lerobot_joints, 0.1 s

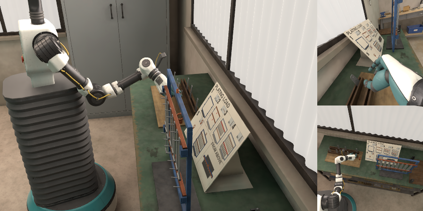R joints 32 -2 82 -53 -80 120, 606 -355 931, 71 -24 -66, -30 -95 1, 17, tips 15 24 125, 15 69 126, 7 44 74, -10 40 66, -22 39 60. Torso joints 315. Base. Camera -23 -1663 1681, 32 81 -49, 92 -38 -3
{"j1.pos": 31.5, "j2.pos": -2.4, "j3.pos": 82.3, "j4.pos": -53.5, "j5.pos": -79.6, "j6.pos": 120.1, "grip.pos": 18, "thumb_x.pos": 14.8, "thumb_y.pos": 24.1, "thumb_z.pos": 124.6, "index_x.pos": 15.0, "index_y.pos": 68.8, "index_z.pos": 125.6, "middle_x.pos": 6.6, "middle_y.pos": 43.9, "middle_z.pos": 73.7, "ring_x.pos": -9.9, "ring_y.pos": 39.8, "ring_z.pos": 65.8, "little_x.pos": -21.7, "little_y.pos": 38.7, "little_z.pos": 59.6, "t1.pos": 314.5, "forward.pos": 0.0, "left.pos": 0.0, "turn_left.pos": 0.0}

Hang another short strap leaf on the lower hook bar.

{"j1.pos": 31.3, "j2.pos": -2.4, "j3.pos": 82.9, "j4.pos": -53.5, "j5.pos": -79.7, "j6.pos": 120.0, "grip.pos": 18, "thumb_x.pos": 15.5, "thumb_y.pos": 24.3, "thumb_z.pos": 124.8, "index_x.pos": 15.0, "index_y.pos": 67.8, "index_z.pos": 125.4, "middle_x.pos": 6.6, "middle_y.pos": 44.0, "middle_z.pos": 73.9, "ring_x.pos": -9.9, "ring_y.pos": 39.9, "ring_z.pos": 65.8, "little_x.pos": -21.5, "little_y.pos": 38.6, "little_z.pos": 59.7, "t1.pos": 314.5, "forward.pos": 25.3, "left.pos": -5.0, "turn_left.pos": 0.0}
